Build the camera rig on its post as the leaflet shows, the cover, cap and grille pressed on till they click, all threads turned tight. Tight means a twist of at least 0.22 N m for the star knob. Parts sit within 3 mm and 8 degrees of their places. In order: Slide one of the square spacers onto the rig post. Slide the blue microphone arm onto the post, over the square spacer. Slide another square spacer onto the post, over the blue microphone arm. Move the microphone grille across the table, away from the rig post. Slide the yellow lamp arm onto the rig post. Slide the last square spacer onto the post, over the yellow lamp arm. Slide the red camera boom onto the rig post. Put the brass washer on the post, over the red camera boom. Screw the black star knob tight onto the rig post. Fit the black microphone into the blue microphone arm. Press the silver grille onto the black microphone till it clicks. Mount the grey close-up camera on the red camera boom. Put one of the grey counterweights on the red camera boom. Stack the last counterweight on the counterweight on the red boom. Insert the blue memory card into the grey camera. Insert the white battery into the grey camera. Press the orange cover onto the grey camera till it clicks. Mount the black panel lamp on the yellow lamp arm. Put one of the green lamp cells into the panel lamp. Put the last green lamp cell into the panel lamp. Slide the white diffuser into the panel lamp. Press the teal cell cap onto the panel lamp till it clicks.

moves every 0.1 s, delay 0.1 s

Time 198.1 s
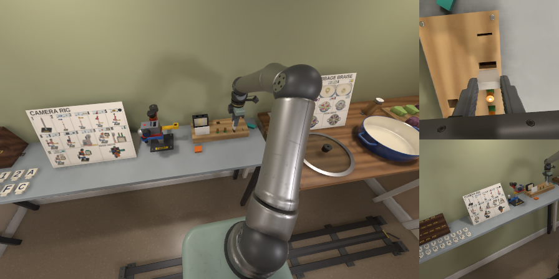C549 R538653411500600500516500401030e554551334

R464467487e486483485
R460469485e483483486
R457472485e482485487
R456474485e482488488
R456476484
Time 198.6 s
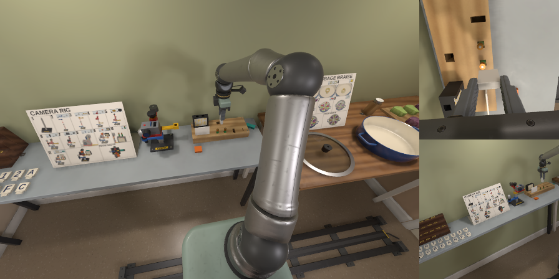C549 R517636404500600500517500401030e546542326

R455477484
R455478484
R454478484
R454479484
R454480484e484498496
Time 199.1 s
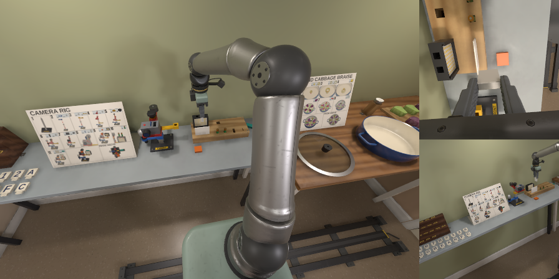C549 R492623395500600500516500401030e535537320

R453481484e485499498
R453482484e482500498
R453483483e480502499
R453484483e480504500
R452485483e478505501
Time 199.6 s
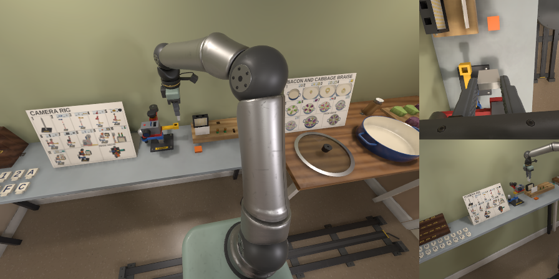C549 R466613386500600500516500401030e525537319

R452488484e477506502
R459492486e479507503
R467498488e483507503
R480505493
R491510497
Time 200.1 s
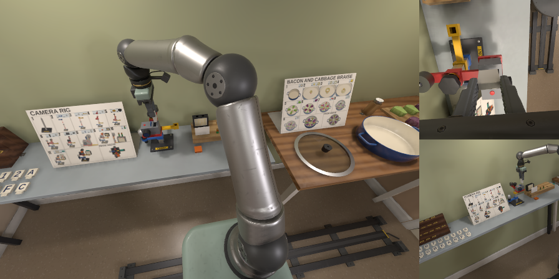C549 R444609378500600500517500401030e514540320

R498507499
hold
hold
hold
R500501500
R500502500
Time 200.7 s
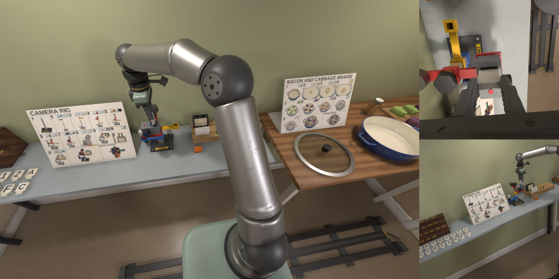C550 R442611377500600500517500401030e512541321

R500504500
R500505499
R500505499
R500505500
R500506500
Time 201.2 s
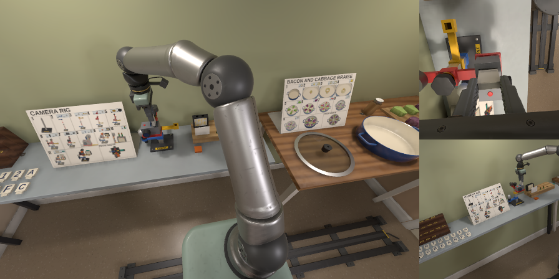C549 R442613377500600500517500401030e512541321

R501506500
R501505500
R500505500
R500505500
R500505500
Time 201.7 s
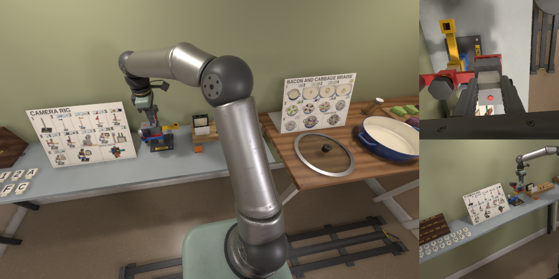C549 R443616377500600500517500401030e512542321

R500505500
R500506500
R500506500
R500505500
R500505500
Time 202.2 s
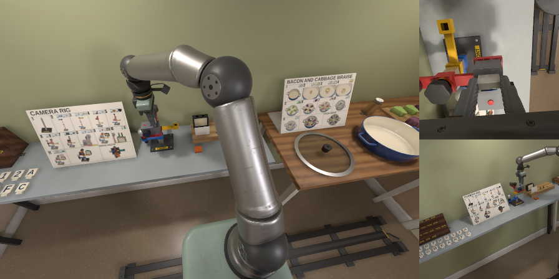C550 R443619377500600500517500401030e512542322

R500505500
R500505500
R500506500
R500505500
R500503499
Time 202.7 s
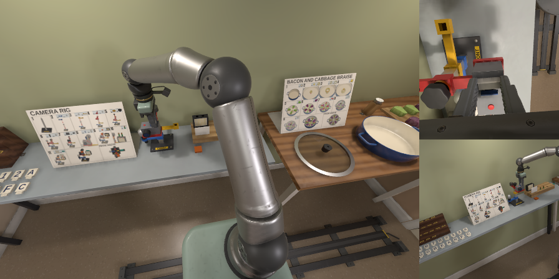C549 R443622377500600500517500401030e512543323

hold
hold
R500500500
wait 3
R500500500500500500510
R500500500500500500508
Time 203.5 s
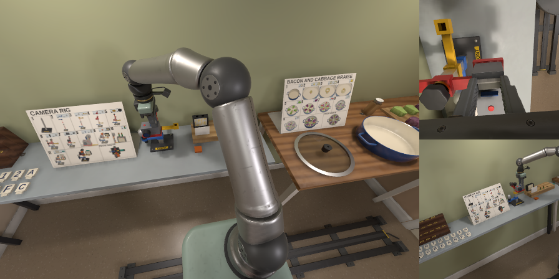C549 R443623377500600500517500401030e512543323

hold
hold
R500497500
R500488500
R501482500500500500516
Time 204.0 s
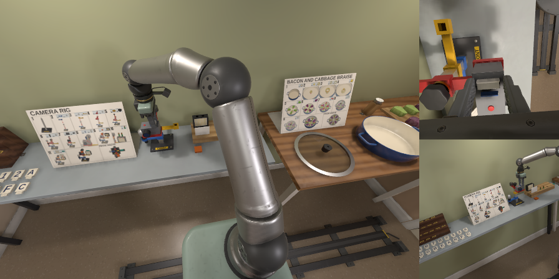C550 R443622377500600500517500401038e512543322

R506485501
R515495503
R527508504
R536519506
R541528507
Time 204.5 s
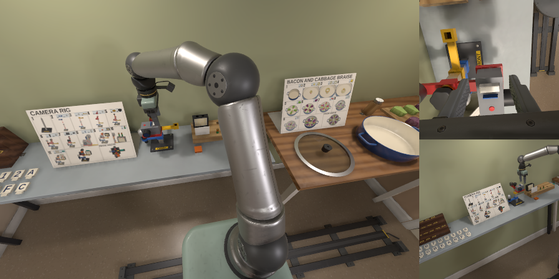C549 R449618378500600500517500401054e516540320

R542534506
R541538506e520500506
R538540506
R535542506
R532544505
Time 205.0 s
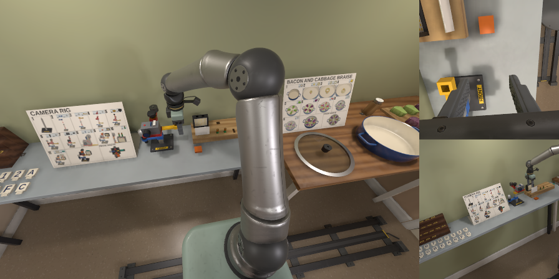C550 R472638382500600500516500401054e526539322

R529547505
R524549504
R518549502e504519521
R512545501
R506535501
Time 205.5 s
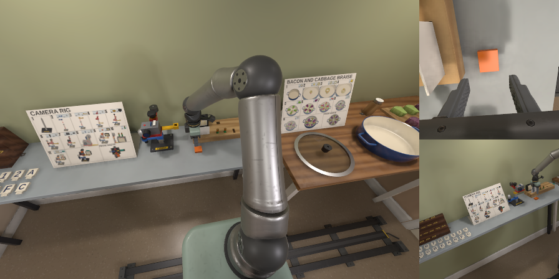C549 R486664384500600500517500401054e529546331

R501523500
R500510500
hold
R500500500
hold
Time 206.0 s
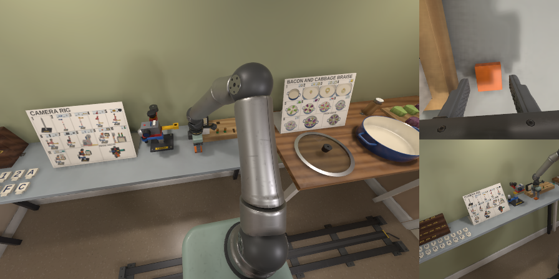C549 R488675384500600500517500401054e528551336

R500503500
R500510499
R499515499
R499514500
R500510500
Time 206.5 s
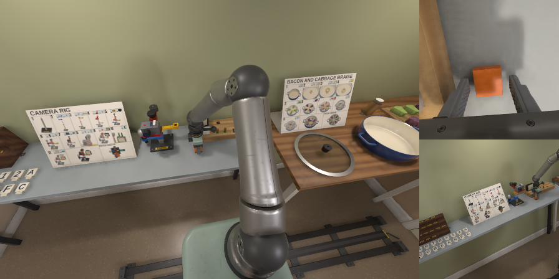C550 R487679384500600500517500401054e527553337

hold
R500501500
R500500500500500500460
R500500500500500500460
R500499500500500500460
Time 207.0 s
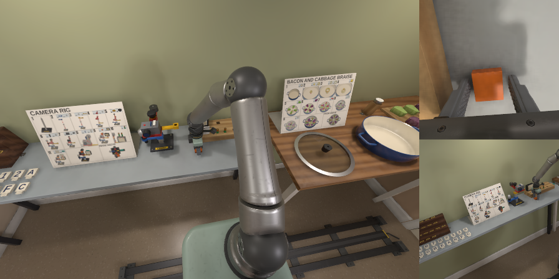C550 R488681384500600500517500401038e526555339

R500499500500500500490
R500500500500500500490
R500500500500500500490
hold
R500500500
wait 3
R500491500
R500480500500498500500
R500469499500492500500e512485488
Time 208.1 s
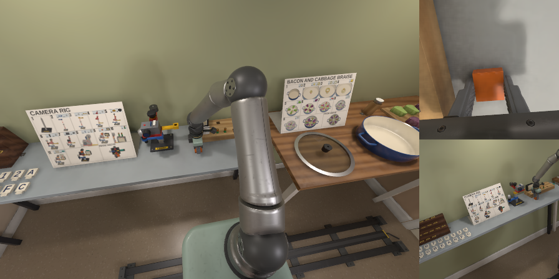C550 R488680384500600500517500401037e526553338

R499462499500485500500
R498459497500482500500
R496459495500482500500
R495460494499483500500
R495461494499483500500
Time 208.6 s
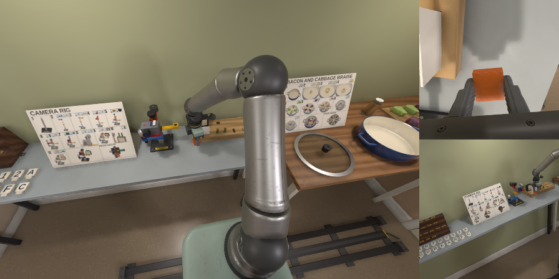C549 R487659383500600501542501409037e533544329

R493461493500482500500e509487484
R491461491500482500500
R489462490500482500500
R487463489500482500500
R485464489499482500500
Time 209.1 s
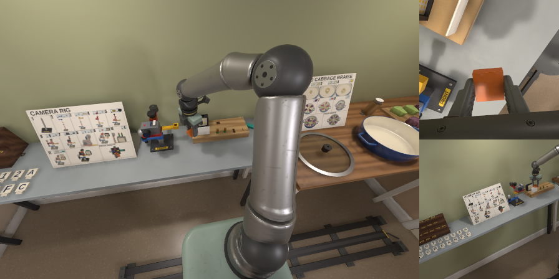C550 R482637378500600501570501429037e536536319

R483465489499482500500
R480467490500483500500
R477468490500483500500e496498496
R473471491500482500500e495501502
R470474494500482500500
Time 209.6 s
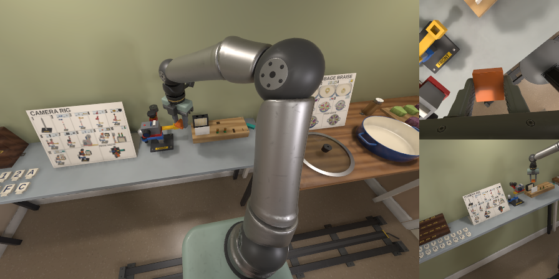C549 R472618372499600500590501457037e535532313

R466479497500482500500
R463484501500482500500
R462492506500483500500
R462500510500483500500
R467511513500483500500
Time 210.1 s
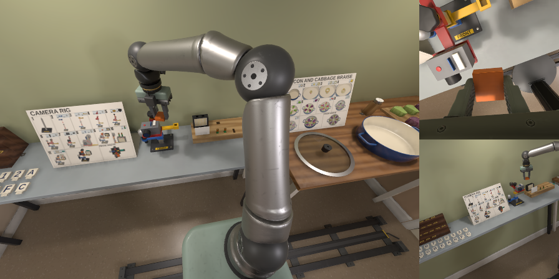C549 R453608372500600500599500490037e526538320

R474520513501484500500
R485522509501488501500e492517517
R494519504500493501500
R500511501500497500500
R500504500
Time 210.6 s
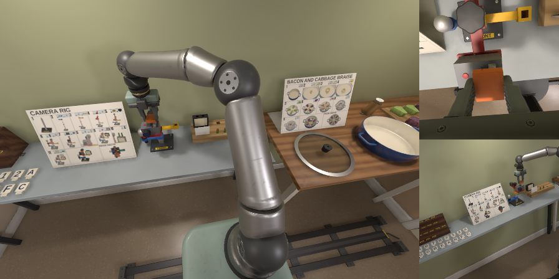C550 R441617377499600500599501515037e519548331

hold
hold
R500501500
R500503500
R501505500
R501505500499500499500
